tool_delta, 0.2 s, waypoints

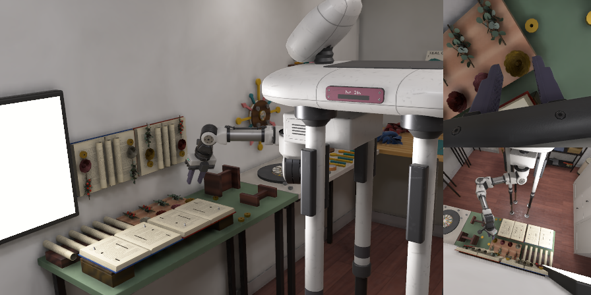R -138 593 1806, -32 90 30, 86 15 48, 37. Base. Camera 723, -1 25 97, 100 5 0

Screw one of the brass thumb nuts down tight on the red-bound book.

R517569541475479580500 B499500500
